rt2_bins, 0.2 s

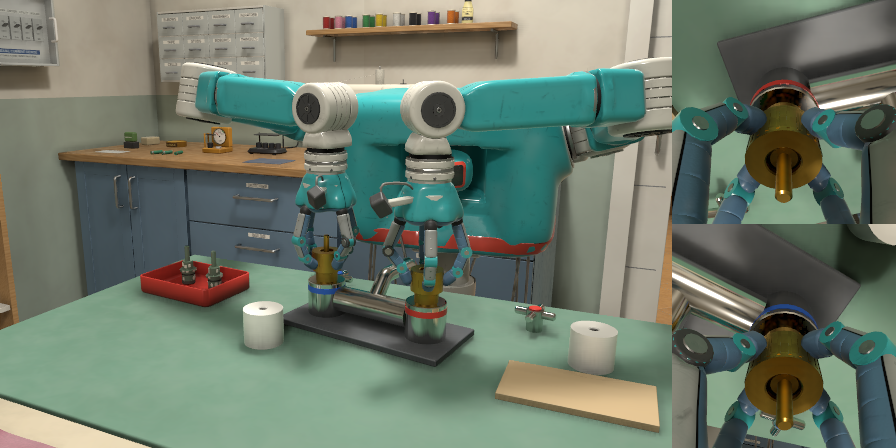R 476 -86 91, -1 0 -100, -52 -86 0, 34, tips 0 -23 122, 23 0 122, 0 24 122, -24 0 122. L 515 69 93, 0 0 -100, 30 -95 0, 34, tips 0 23 121, 23 0 122, 0 -24 122, -24 0 122. Base. Camera 1262 230 338, -91 -35 -23, -36 93 0

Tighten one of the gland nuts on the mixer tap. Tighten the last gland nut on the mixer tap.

0 128 128 128 127 128 42 217 128 122 134 134 128 138 127 134 137 122 128 137 128 129 128 128 128 44 216 128 128 128 128 128 128 128 128 128 128 128 128 128 128 128
